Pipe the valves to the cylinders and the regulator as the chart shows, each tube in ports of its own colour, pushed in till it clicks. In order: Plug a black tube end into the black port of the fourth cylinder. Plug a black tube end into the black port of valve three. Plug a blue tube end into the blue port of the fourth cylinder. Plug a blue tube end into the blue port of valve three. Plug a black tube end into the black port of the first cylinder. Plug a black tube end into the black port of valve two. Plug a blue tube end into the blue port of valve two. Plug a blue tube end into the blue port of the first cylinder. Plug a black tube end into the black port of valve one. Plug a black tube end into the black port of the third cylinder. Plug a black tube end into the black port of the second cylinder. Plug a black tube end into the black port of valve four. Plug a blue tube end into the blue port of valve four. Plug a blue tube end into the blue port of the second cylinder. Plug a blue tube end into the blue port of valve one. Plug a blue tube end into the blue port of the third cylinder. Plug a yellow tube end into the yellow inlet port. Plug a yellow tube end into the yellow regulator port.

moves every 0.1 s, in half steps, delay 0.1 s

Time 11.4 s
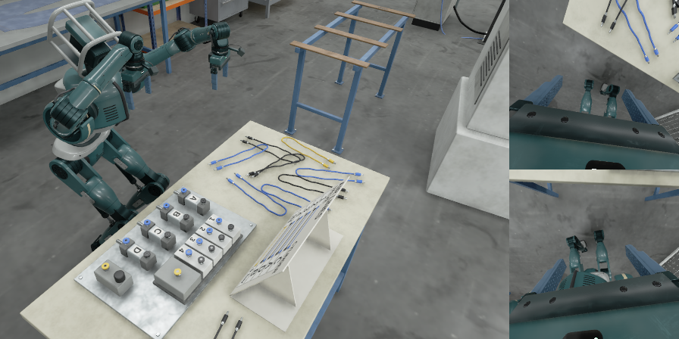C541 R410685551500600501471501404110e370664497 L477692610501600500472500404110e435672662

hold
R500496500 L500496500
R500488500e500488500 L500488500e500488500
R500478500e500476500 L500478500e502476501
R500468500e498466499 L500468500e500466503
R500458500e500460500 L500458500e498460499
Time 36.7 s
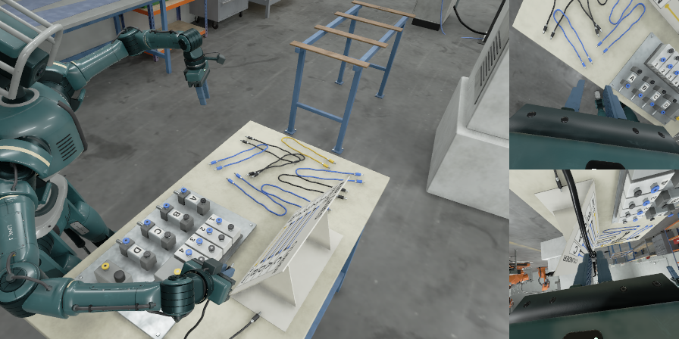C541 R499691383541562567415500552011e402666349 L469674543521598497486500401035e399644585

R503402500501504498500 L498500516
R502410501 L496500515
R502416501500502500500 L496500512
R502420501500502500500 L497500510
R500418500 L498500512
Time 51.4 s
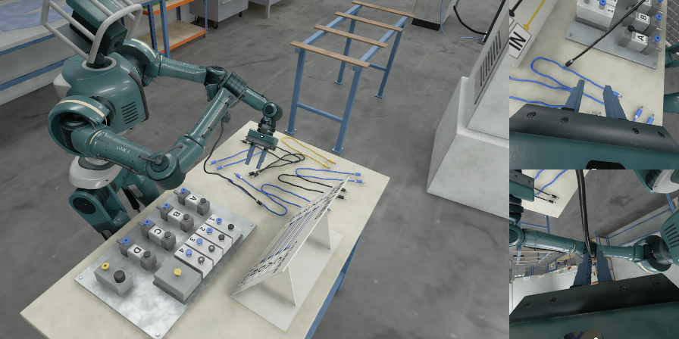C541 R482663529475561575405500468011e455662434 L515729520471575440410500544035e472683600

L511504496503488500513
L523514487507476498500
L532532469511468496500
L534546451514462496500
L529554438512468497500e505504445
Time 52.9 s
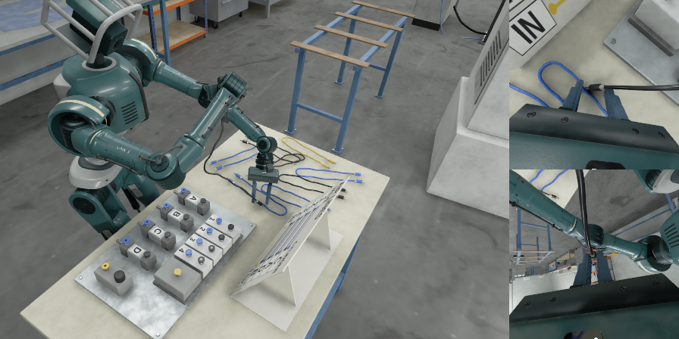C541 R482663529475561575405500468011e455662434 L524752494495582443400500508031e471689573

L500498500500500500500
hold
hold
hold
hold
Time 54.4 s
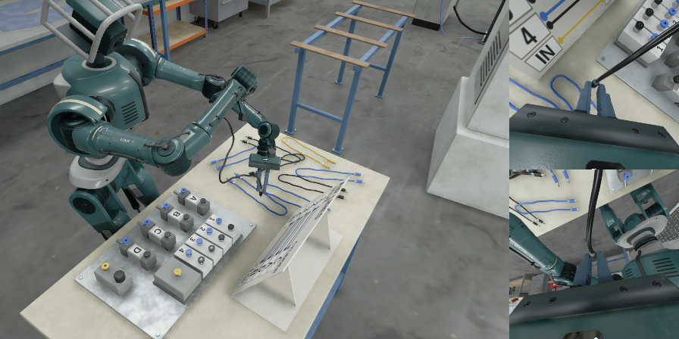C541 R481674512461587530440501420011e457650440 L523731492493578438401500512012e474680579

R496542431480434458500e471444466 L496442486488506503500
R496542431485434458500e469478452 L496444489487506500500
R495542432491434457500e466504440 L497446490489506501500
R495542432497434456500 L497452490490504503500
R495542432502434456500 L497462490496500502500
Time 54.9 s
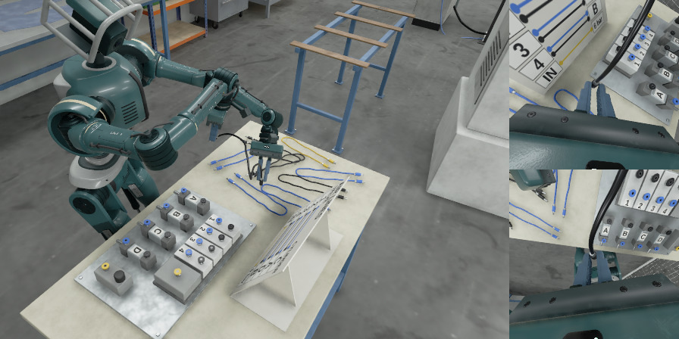C541 R480686493490599501498500400011e448645426 L522716489488571431402500517012e475676580

R497542433507434457500 L501472493500496500500
R497542433514434457500 L504478495504494498500
R495542432520434459500 L504484498506492499500
R495542432524434463500 L502484497507490501500
R496540435526434467500 L502484497507490498500
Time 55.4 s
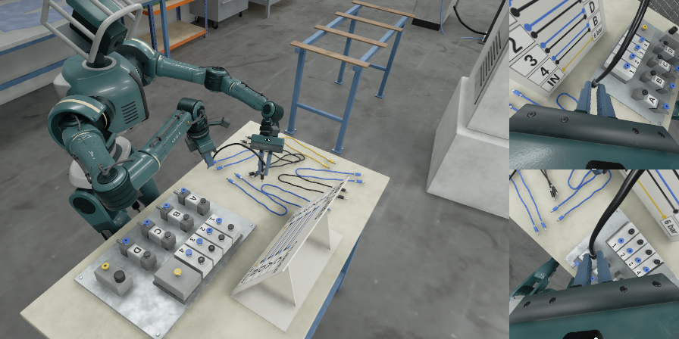C541 R478697475525595518557501418011e421660401 L523710488491572432401500512012e476672580

R496536438528438471500 L504486498507492498500
R498534442530442475500 L503488500506492499500
R499528450526452480500 L501490498504494501500
R500522462520466485500 L503492500504496501500
R500512477512478492500 L503494500
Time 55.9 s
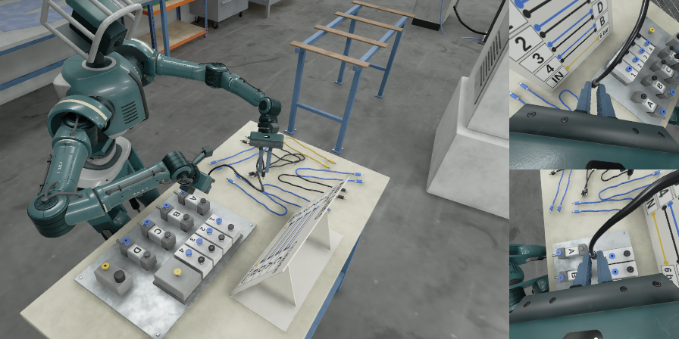C541 R477706460526579555590501456011e396665394 L523706487497576435400500505012e476669580

L500498500500498500500
L500500500
hold
hold
hold
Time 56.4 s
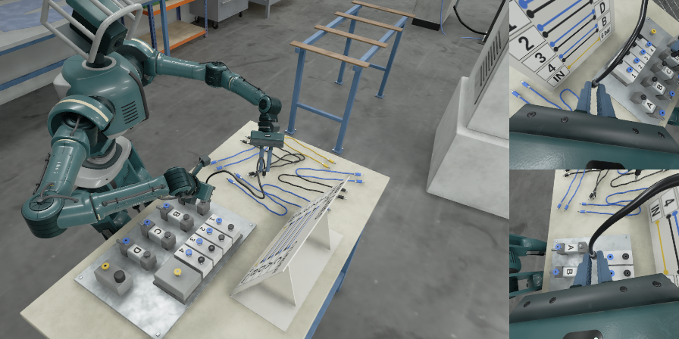C541 R477707458524577559592500462011e395665394 L524706488497576435400500504012e476668580

B498498496
B493493484
B486485467
R497500495501500498500 B480478450
B475474440
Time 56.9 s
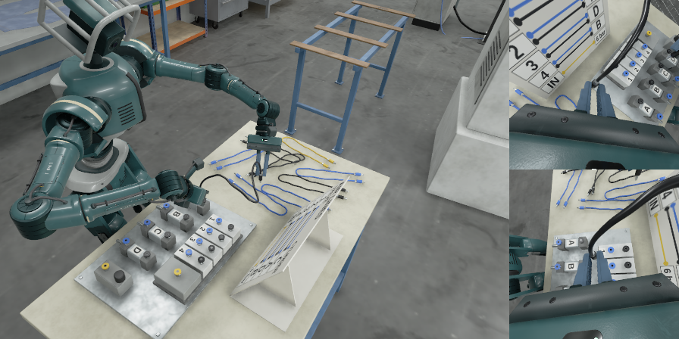C541 R468707449528577557590500456011e378665388 L517706475493576436401500511012e474669566

B474474437
B475475441
B480480452
B487487469
B495495486
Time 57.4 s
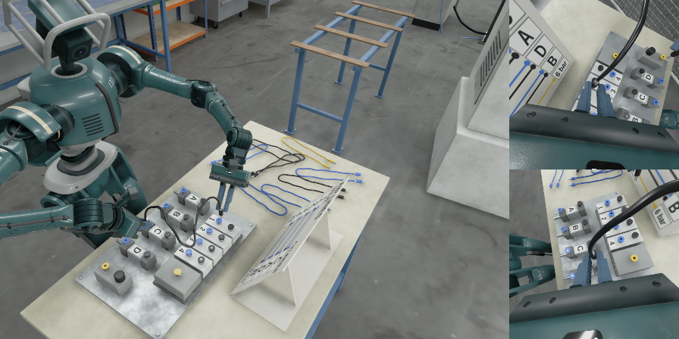C541 R434708421540576551579500438011e337665382 L487705436480577439405500531012e466668537

hold
hold
hold
hold
hold
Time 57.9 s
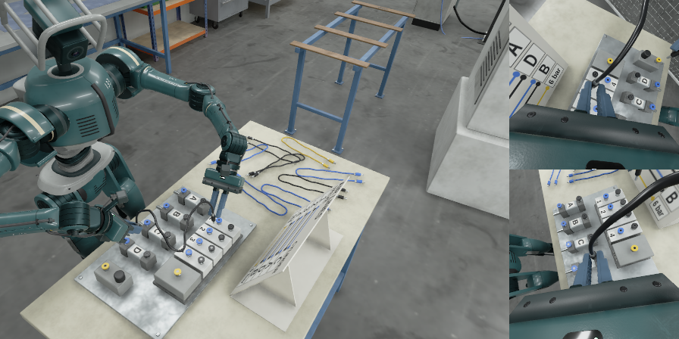C541 R433708420540577550578500438011e337665382 L486706435479576439405500532012e467669537

hold
R505524504 L498522496
R508550509501500498500 L495548493497500500500
R511578512 L496574489
R513590513 L496586489
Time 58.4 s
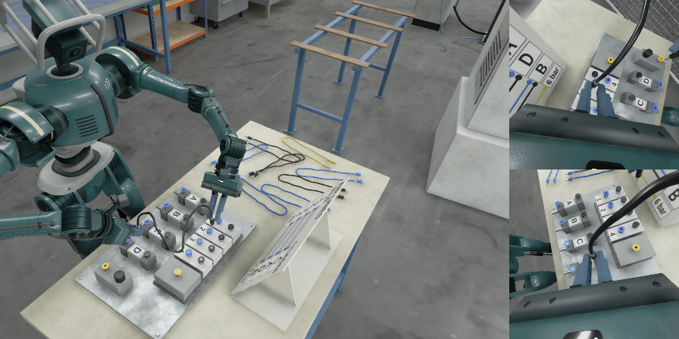C541 R434715421540576551578500438011e339667382 L485712434479576438405500532012e465674536

R510576510 L496574489
R505550507 L496550492
R502524504 L498524496
hold
hold
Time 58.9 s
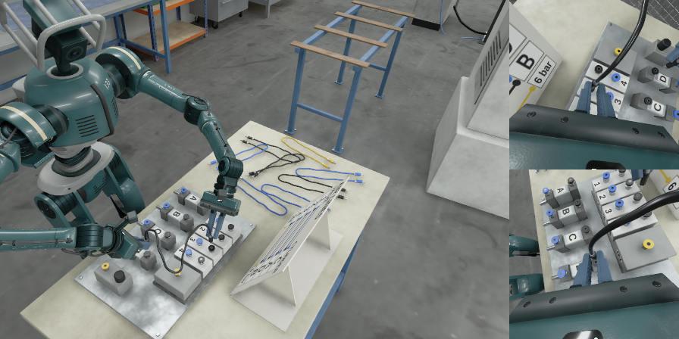C541 R436729424541576551578500438011e342671382 L485726432479576438405500532012e463680533

hold
hold
hold
hold
hold
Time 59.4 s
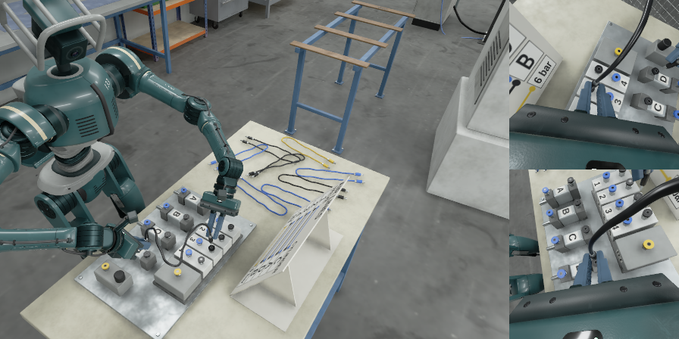C541 R436729424540576551578500438011e342670382 L485726432479576438405500532012e463680533

R497512498503500500500 L502506501499500502500
R494522495 L502512501
R494530495 L503520500
R497530498 L501522498
R497526500 L500520500
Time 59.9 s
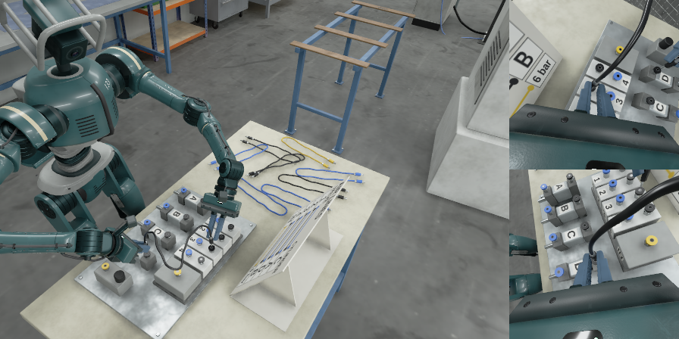C541 R435734423540576552578501438011e342672382 L485730432479575438405500532012e462682533

R500518500 L500516500
L500510500
hold
R500504500
hold
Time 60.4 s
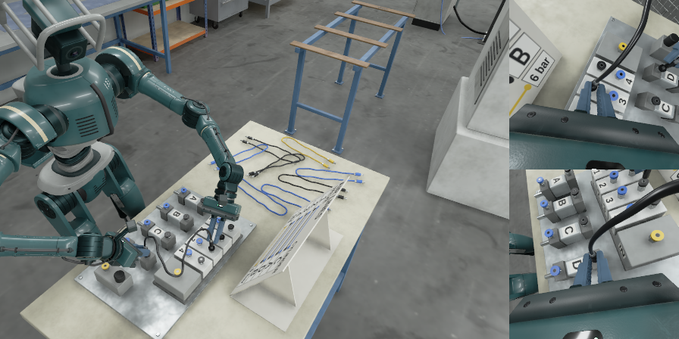C541 R434737423540576552578501438011e342672382 L485732432479575437405500532012e462683532

hold
R502510501 L500510500e500498497
R500518500 L500518500e498500496
R500522500 L500524500
R500528500 L500528500
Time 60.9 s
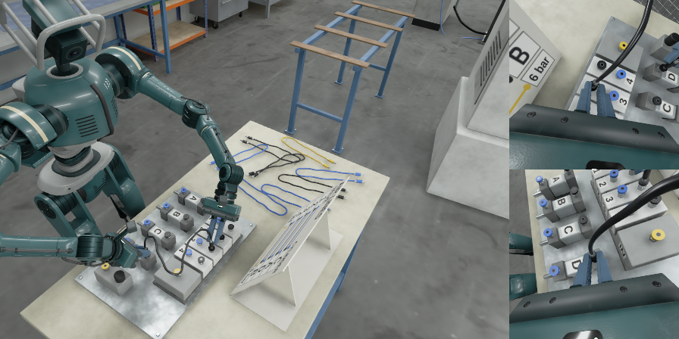C541 R434738423541575552578500438011e342673382 L485733432479575437405500532012e461683532

R501528498 L500530500
R501524498 L499528502
R500520497 L499518502
R500514497 L499514502504502501500
R500508497 L499506502
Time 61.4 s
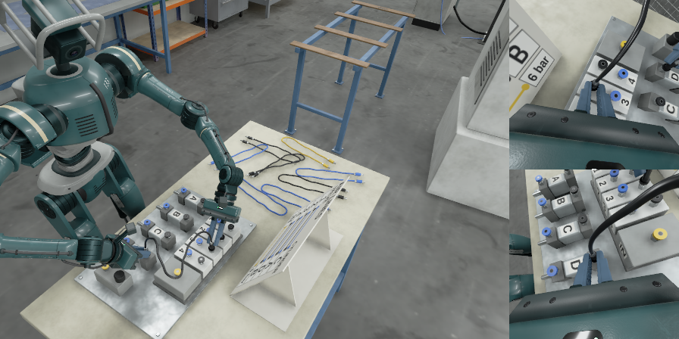C541 R434739423542574552578500438011e342673382 L485734432479574436405501532012e461684532

R500500497 L499500502
L499498502
hold
hold
R500500497500500500515 L499498502500500500514
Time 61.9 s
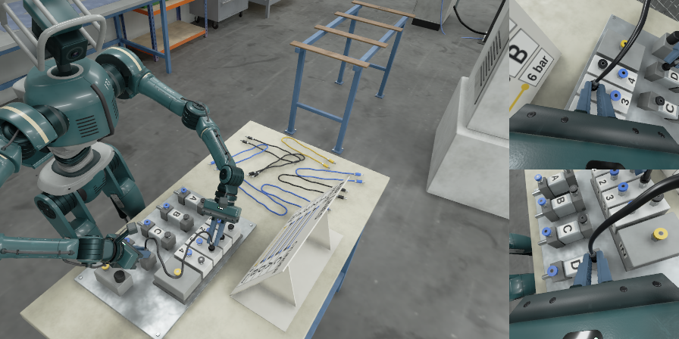C541 R434739423541575552578501438011e342673382 L485734432479575437405500532012e461684532

R500500497500500500513 L499498502500500500513
hold
hold
R498496499 L502496504
R492488494 L503488510
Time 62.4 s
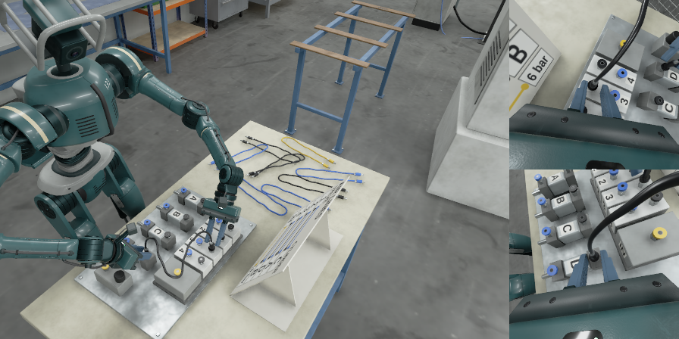C541 R434739423541575552578501438024e342673382 L485734432479575437405500532025e462684533

R487470484 L508472519
R483448476501502498500 L510450526
R482426478504502495500 L509430527499502502500
R484410485508502493500 L505416519496502502500e520458529
R489396488511502493500 L504404511496500502500
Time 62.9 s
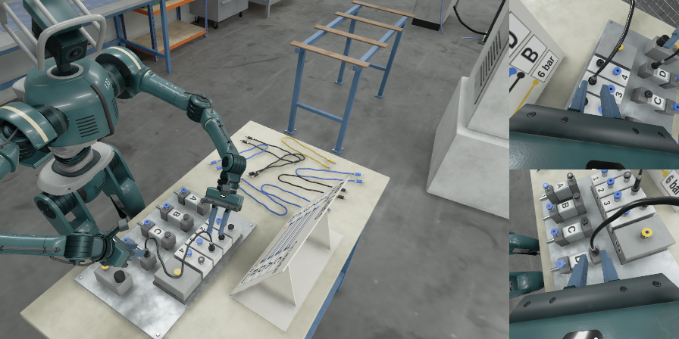C541 R430726418543573553577500437024e333667383 L487721438478574437405500533025e466677541

R493388492512502492500 L503396505496500502500
R495388493512502492500 L502398504495502503500
R494386495513502490500 L500396503493502502500
R494386495513504490500 L502396501493500502500e505452504
R494384495512504489500e489492504 L502394501493500502500e503448500
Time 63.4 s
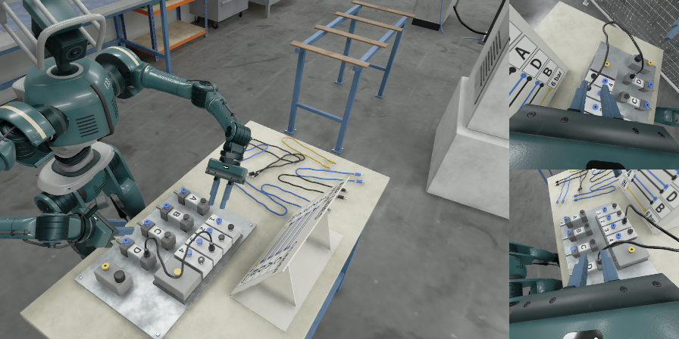C541 R429695416550563559576501435024e325662385 L488694439477570433406500533025e469665543

R495402496510502490500e493496502 L502412504
R497434498 L502440501496500502500
R500464497504500498500 L500468500
L500488500
R500498500501500498500
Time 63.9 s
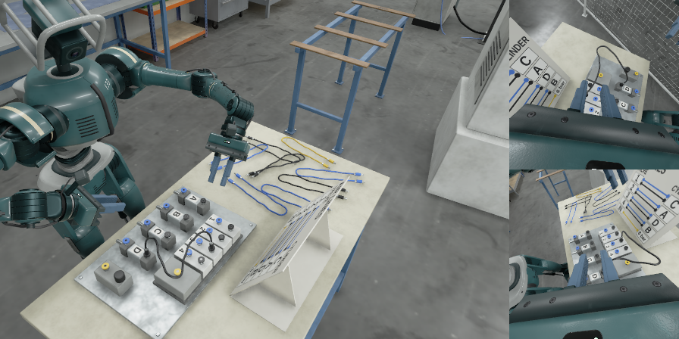C541 R428676415555557561574501433024e325661385 L488676440476568430406500533025e469658543

hold
hold
hold
hold
R502502501 L503502500
hold
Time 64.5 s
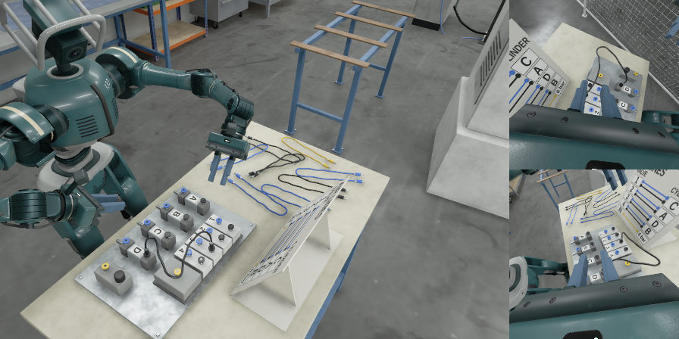C541 R428676415555556562574500433024e325661385 L488676440476568430406500533025e469658543

hold
hold
B502502504
B506507514
B511515529
L505502504 B517522543
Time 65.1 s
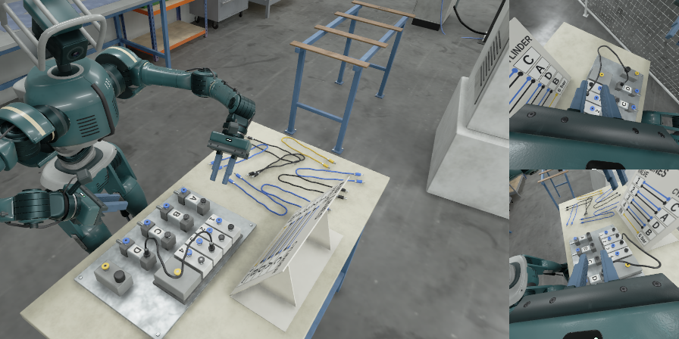C541 R433676418554556563576500435024e333661386 L492676444478568430405500531025e471658549

B521529555
B523532562
B525534566
B524533564
B522531560
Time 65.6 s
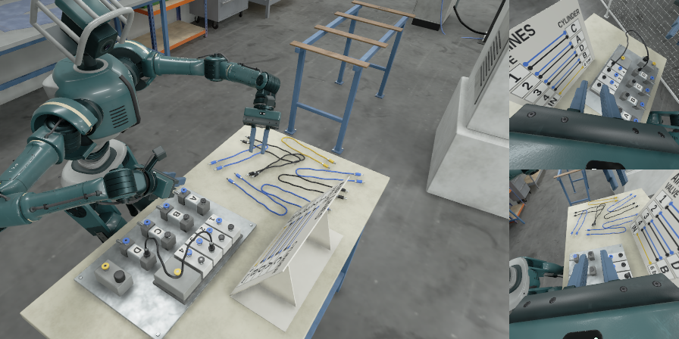C541 R469676448538556573588500453024e381661395 L521676486493568427400500509025e477658585

B519527551
B515520540
B510513526
hold
R498500496
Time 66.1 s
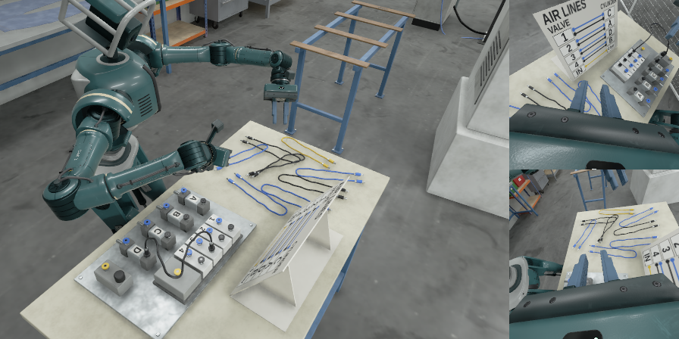C541 R490676473527556578595500467024e406661405 L536677519504567426400500494025e478659606

hold
hold
hold
hold
hold
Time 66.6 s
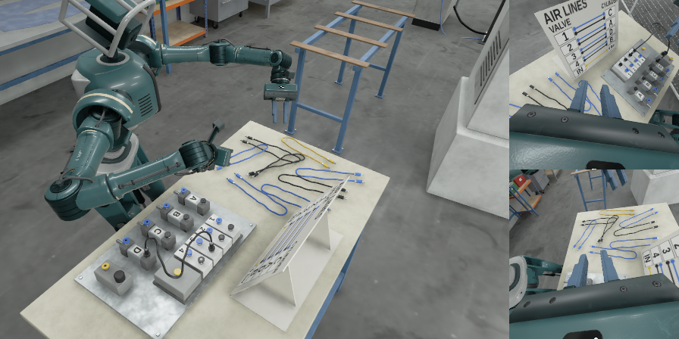C541 R490676472527556578594500467024e406661404 L535677518504568426400500494025e477658605

hold
hold
R502510507493508502504 L498500506500500500504
R503522518482520506500 L493500512
R505538532469536516500 L487500523
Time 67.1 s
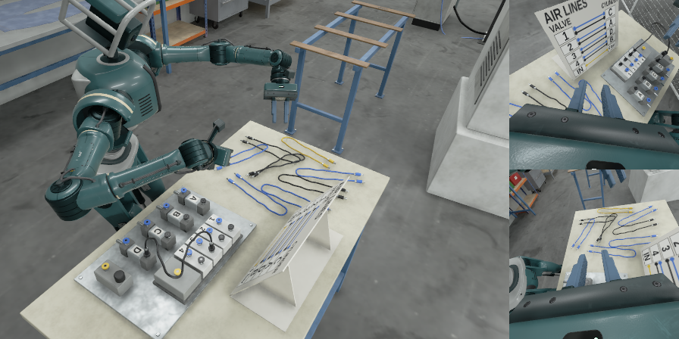C541 R490679474531562573592500461028e406661404 L535677519504568426400500494029e477659607

R508552542460546524500 L482500529
R513560548458554530500 L481500533
R515560548460558534500 L480500535
R515560545462560538500 L478500537
R515560545466560542500 L478500537502500501500
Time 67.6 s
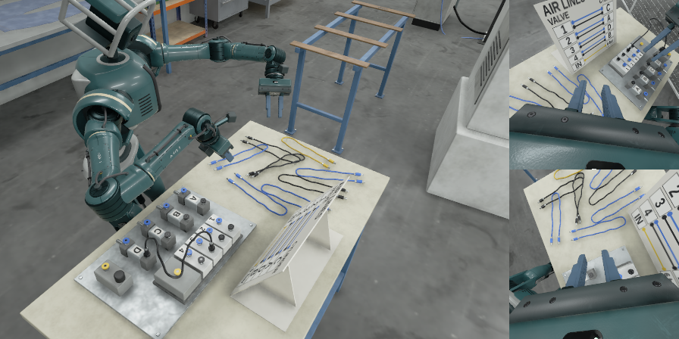C541 R493694486533590528563501422028e434665412 L529676528505568426400500494029e475661618

R514562547471562549500e636504586 L480500535
R513562548477560551500e614502591 L480500535
R511564550482560555500 L477500535
R512566553488562557500 L477500538
R513566551495562557500e538518551 L478500537e482498539
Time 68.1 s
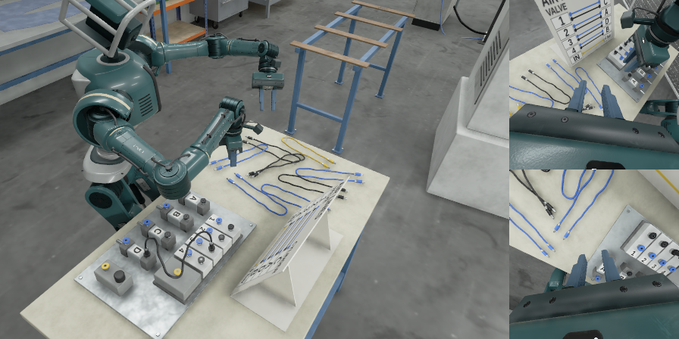C541 R496711499491600500510501401028e464669436 L524676538505568427400500494029e471662629

R514562550502558555500e541538571 L480500535
R515558548508556555500 L480498535
R514564550515558555500 L481500536
R515562548521558550500 L481500536
R514562547525556546500 L478500534
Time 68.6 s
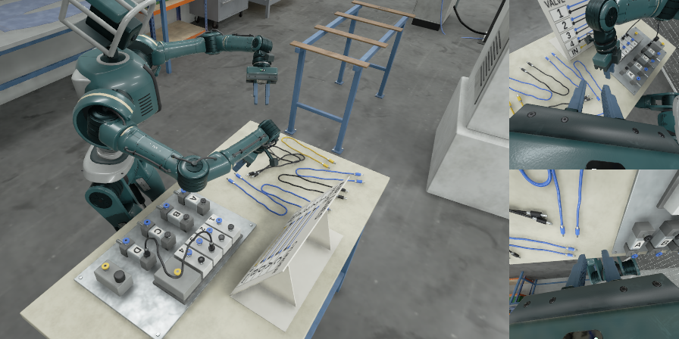C541 R500728512448582525457500410028e470682452 L518676547504568427400500494029e466662639

R509566540524548537500 L482500529
R503572535522538527500 L488500521
R498562524513522516500 L493500512
R497544513 L498500506
R498522506
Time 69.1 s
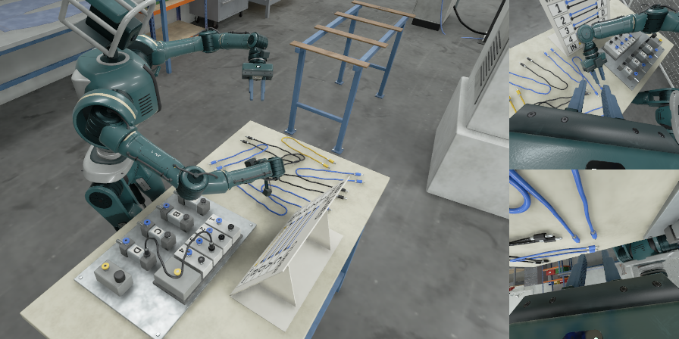C541 R500744520442564551433500426028e467695457 L515676552504568427400500494029e463663643

R499510502
hold
hold
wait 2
R498498499
L498498499
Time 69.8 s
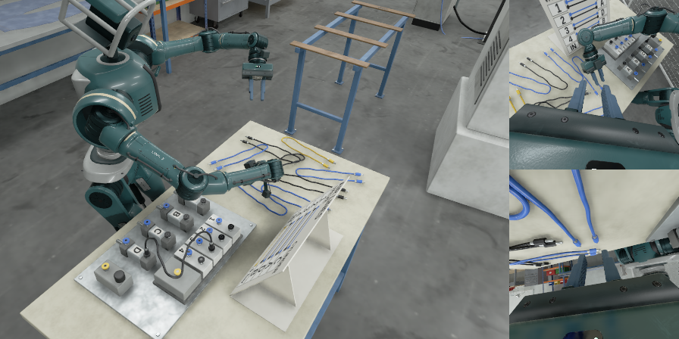C541 R500745521443564551433500425028e467695457 L515676552504568427400500494029e463663643

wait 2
R500500500
hold
R497502500
R488508506
R480518512501498498500
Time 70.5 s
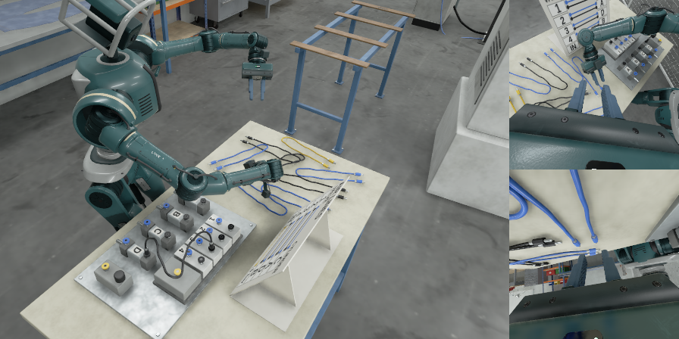C541 R499746521443564551433500425028e467696456 L515676552504568427400500494029e463663643

R472528516
R472534516500498500500e493514499
R481536511e496510505
R492530507500498500500
R497522500
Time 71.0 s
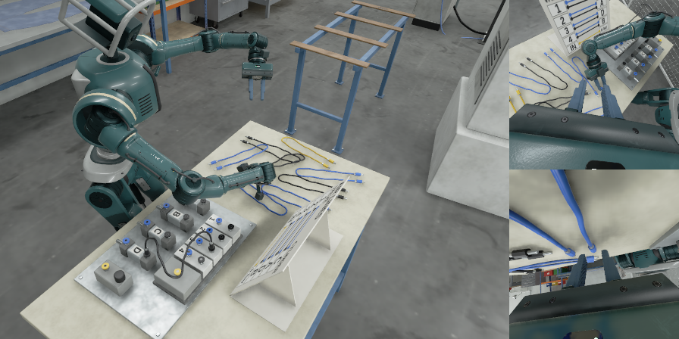C541 R493754524442564550435500424028e465699457 L515676552504568427400500494029e463663643

R500512500
hold
hold
R500500500500500500472
hold
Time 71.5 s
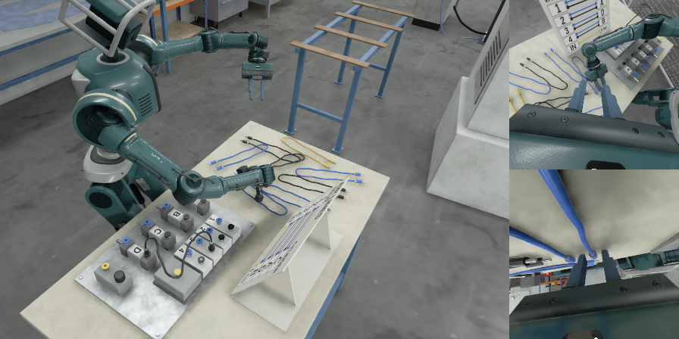C541 R493755524442564550435500424023e465700457 L515676552504568427400500494029e463663643

hold
hold
hold
hold
R500486500 L501500498500500500507
R501468498 L501502498
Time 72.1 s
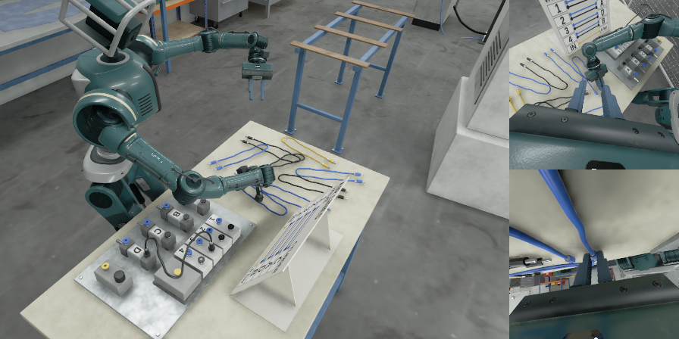C541 R493755524442564550435500424011e465699457 L515676552504568427400500494029e463663643

R501442496500502500500 L502508497500504500500
R498422496502502501500 L504516495500506500500
R498404493503504502500 L508528493498510499500
R500392490502504504500 L510538490497514500500
R502382488502506504500e505454468 L514546486497516500500
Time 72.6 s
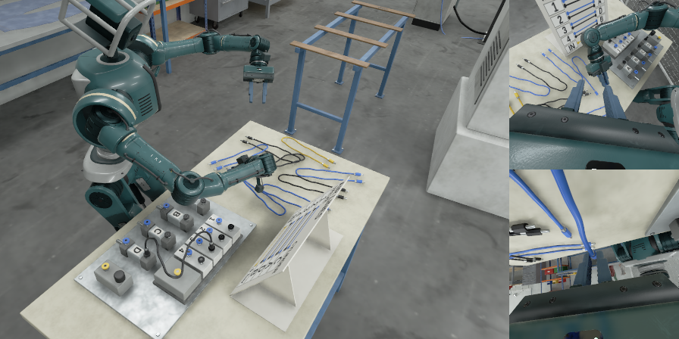C541 R493736523443564552433501426011e465692449 L517681551500568426400500500036e465667640

R502378488505506504500e505450468 L515548484497516500500
R500376487505506504500 L516550487500516500500e515520471
R499378489503506505500 L516550487500518500500e514516470
R499386492502506504500 L512548489498516499500
R499398494503504502500 L507548491500514500500
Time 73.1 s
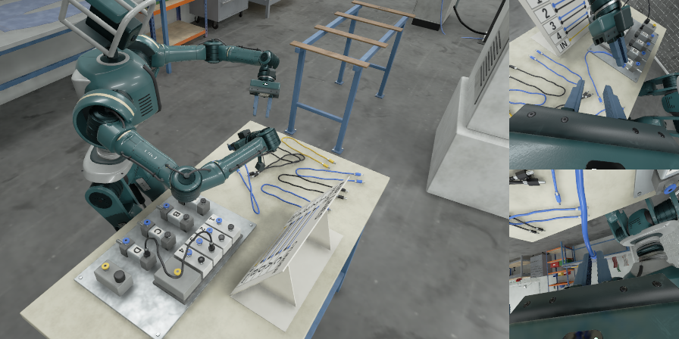C541 R494703520444560557428500430011e466680443 L521694547488566426401500516036e469672632

R499414502503504502500 L499548494503512500500
R497432507 L490550500503510500500
R494442513502502501500 L483552505504510498500
R493446518 L479554507506510499500
R493446518 L477556507507508498500e495514506
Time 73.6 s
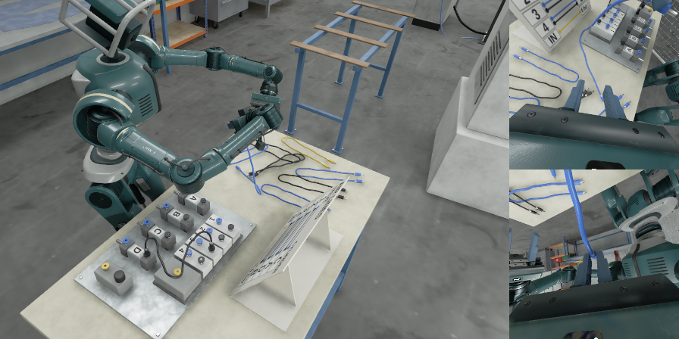C541 R493683522445559560426501432011e468672444 L519707547481568430404500527036e469678630

R496448517502502501500 L477556507507508498500e494512508
R496448517 L479554507504508498500
R495452516 L481552505504508498500
R496454515 L481550505507508498500
R496456515502502501500 L481546505507508498500
